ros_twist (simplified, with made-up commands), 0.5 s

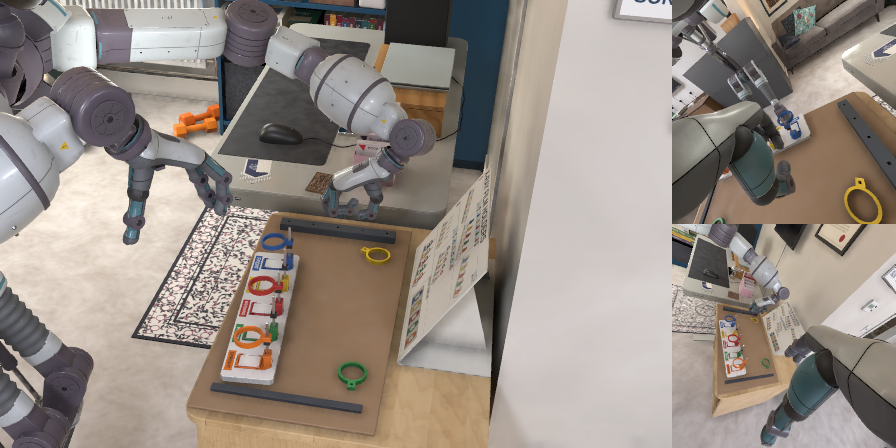R 477 -341 523, 0 0 -100, 72 70 0, 119, tips 21 -14 152, 30 130 154, 6 130 155. L 734 231 162, -3 -3 -100, 100 7 -4, 12, tips 24 -36 133, 26 -81 135, 9 -54 93. Camera 739 -1412 1230, -2 84 -55, 100 4 3

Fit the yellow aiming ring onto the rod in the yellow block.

right_twist: {linear: {x: 0.000, y: 0.000, z: 0.000}, angular: {x: 0.00, y: 0.00, z: 0.00}}
right_gripper: {position: 0.119}
right_thumb: {thumb_x: 0.000, thumb_y: 0.000, thumb_z: 0.000}
right_index: {index_x: 0.000, index_y: 0.000, index_z: 0.000}
right_middle: {middle_x: 0.000, middle_y: 0.000, middle_z: 0.000}
left_twist: {linear: {x: 0.051, y: 0.123, z: -0.131}, angular: {x: 0.01, y: -0.01, z: -0.89}}
left_gripper: {position: 0.012}
left_thumb: {thumb_x: 0.000, thumb_y: 0.000, thumb_z: 0.000}
left_index: {index_x: 0.000, index_y: 0.000, index_z: 0.000}
left_middle: {middle_x: 0.000, middle_y: 0.000, middle_z: 0.000}
